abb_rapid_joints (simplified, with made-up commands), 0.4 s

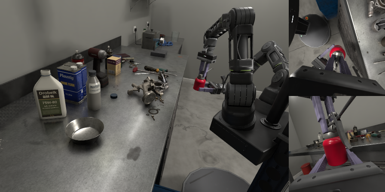R joints 34 53 15 125 86 62 -4, 462 3 906, 38 93 3, 93 -38 0, 70. L joints -49 28 -22 99 -8 64 134, 458 -2 1000, 0 0 -100, 98 20 0, 20. Torso joints 545. Camera -344 930 1426, 75 -46 -47, -48 -87 8
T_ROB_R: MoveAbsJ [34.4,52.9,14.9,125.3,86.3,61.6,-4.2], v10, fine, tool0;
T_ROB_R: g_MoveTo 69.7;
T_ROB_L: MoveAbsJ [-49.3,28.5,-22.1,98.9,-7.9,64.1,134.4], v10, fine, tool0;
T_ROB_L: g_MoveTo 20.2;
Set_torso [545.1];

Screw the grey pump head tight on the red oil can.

T_ROB_R: MoveAbsJ [34.4,52.9,14.9,125.2,86.2,61.7,-4.0], v10, fine, tool0;
T_ROB_R: g_MoveTo 60.1;
T_ROB_L: MoveAbsJ [-42.3,26.9,-13.1,99.6,-12.9,64.4,92.2], v100, fine, tool0;
T_ROB_L: g_MoveTo 0.0;
